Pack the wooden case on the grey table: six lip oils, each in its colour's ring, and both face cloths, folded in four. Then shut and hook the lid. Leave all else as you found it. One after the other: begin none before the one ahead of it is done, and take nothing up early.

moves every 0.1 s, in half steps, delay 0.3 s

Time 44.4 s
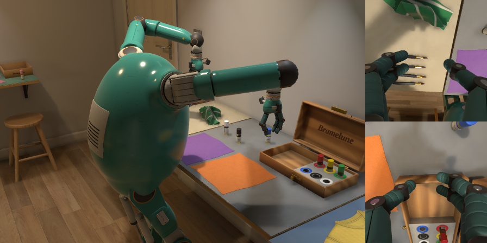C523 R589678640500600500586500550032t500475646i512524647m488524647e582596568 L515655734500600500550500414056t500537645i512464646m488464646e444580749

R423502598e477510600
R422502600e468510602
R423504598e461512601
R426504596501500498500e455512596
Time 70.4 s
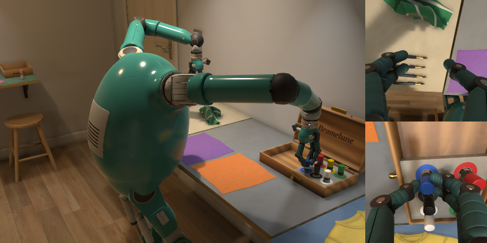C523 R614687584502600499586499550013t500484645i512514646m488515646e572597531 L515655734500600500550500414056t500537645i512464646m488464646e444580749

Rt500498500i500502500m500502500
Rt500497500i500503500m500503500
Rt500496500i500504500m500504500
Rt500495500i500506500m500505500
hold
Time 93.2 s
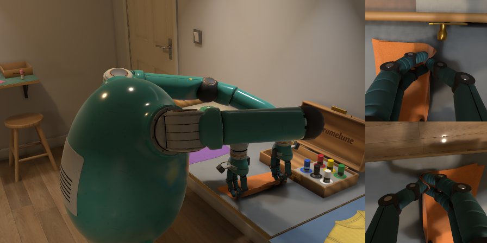C523 R544699550500600500452500588000t500493645i512504646m488503647e579609493 L587699574500600500548500412000t500508645i512495647m488497646e520617597

Rt500495501i500506501m500506501 Lt500505501i500495501m500494501
Rt500499500i500501500 Lt500501500i500499500
R502498501t500496500i500503500m500504500 L500496500t500504500i500495500m500496500
R502478501t500488500i500512500m500512500 L500476500t500512500i500487500m500488500
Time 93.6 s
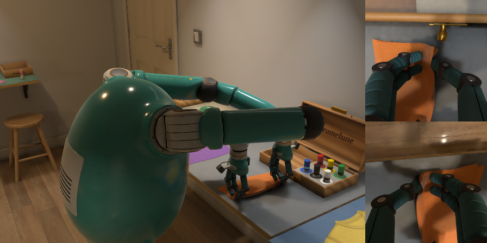C523 R544699550500600500452500588014t500484645i512515646m488515647e579609493 L587699574500600500548500412014t500516645i512485646m488485646e520617597

R503456499500496500500t500497500i500503500m500503500 L496456503500496500500t500504500i500496500m500497500
R509450495500480500500t500492500i500509500m500509500 L481452511499482502500t500509500i500491500m500491500
R519460489501464498500t500487500i500514500m500513500 L465460523499464502500t500513500i500487500m500486500
R527474489501448498500t500484500i500516500m500516500 L450476532497446501500t500516500i500484500m500484500
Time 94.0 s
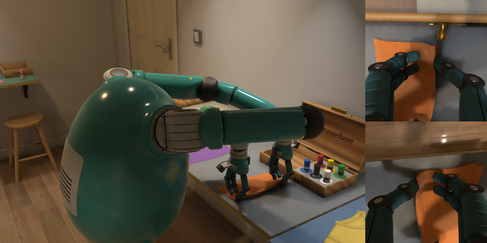C523 R544698550500600500452500588025t500478646i512520647m488520647e579608493 L587697574500600500548500412025t500522645i512480647m488480647e520616598

R532488488501438498500 L442488535497436501500
R536494495501434498500 L437496530496434503500e473460562
R535498501501432498500 L439498522497434501500t500502500e474462552
R533500509503432499500 L440500514497432501500e475468544
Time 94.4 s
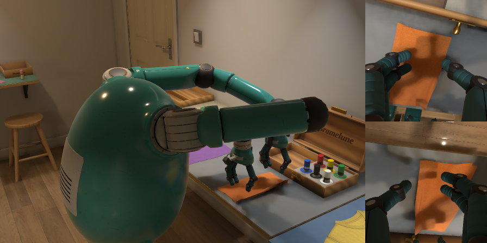C523 R548689548501600501431500573052t500465646i512534647m488534647e580601488 L580688578500600499569500427053t500536646i512466647m488466647e517606611

R531502514503434499500i500501500 L441502508496432503500
R529500523503432499500 L444500502497432501500
R526500530503432499500e500496518 L446500497497432501500
R519502531503434499500 L453502491497434501500
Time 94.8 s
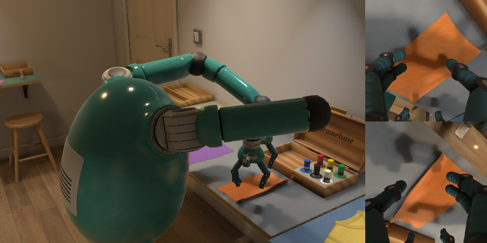C523 R555688548501600502405500530063t500460646i512539647m488539647e580599484 L567688583500600497595499470064t500541646i512460647m488461647e511598623

R514504531503436499500 L460504490497436501500
R512502526503448499500 L471500491498448499500
R507502519500464500500 L477502492497464501500
R502500510500480500500 L489502495499482502500e500490496
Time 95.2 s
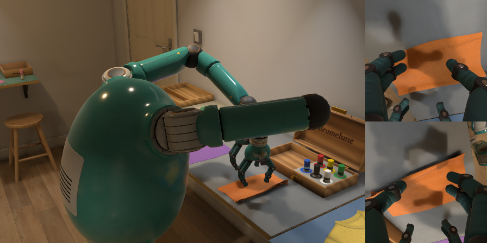C523 R560688554499600504402500480063t500460646i512540647m488539647e580599487 L555688582501600496598500520064t500541646i512460647m488461647e507592629

L498500499500494500500
R500500500 L500500500
hold
hold
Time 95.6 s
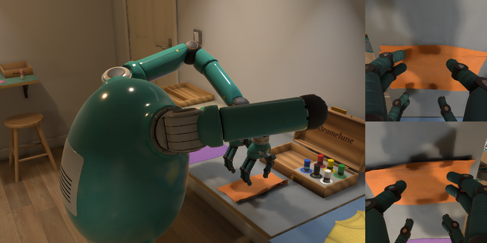C523 R562689559497600504412500452063t500460646i512540647m488539647e580601490 L550688581502600495588500547064t500541646i512460647m488461647e506589629

hold
R507522503498500499500 L509522500492498498500
R513544506496500500500 L516542499484494497500
R513552506494500499500 L516550499484494497500
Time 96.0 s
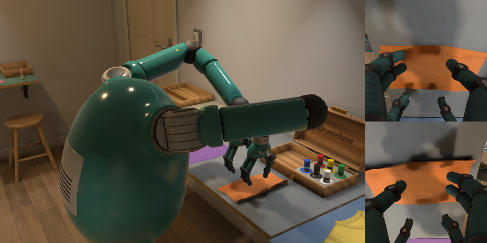C523 R562689559497600504412500452063t500460646i512540647m488539647e580601490 L550688581503600495588500548064t500541646i512460647m488461647e506589629

R510544507 L513544500486496496500
R504538502498500499500 L507538499
R500528500e498512510 L503528499
R501516498 L499516497
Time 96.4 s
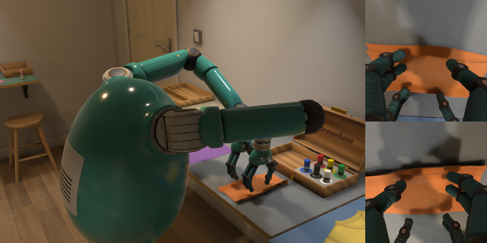C523 R564697560498600501412499452063t500460646i512540647m488539647e579605493 L553697580505599486586503550064t500541646i512460647m488461647e505596631

Rt500499500 L500504500498500499500
Rm500500499
R500506500
hold
